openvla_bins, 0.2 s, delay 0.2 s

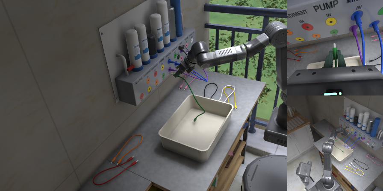R 191 -120 1569, -43 49 76, 62 -45 64, 12. Base. Camera 1992, -13 -80 -58

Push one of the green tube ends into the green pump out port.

121 129 136 129 129 124 1 128 128 128
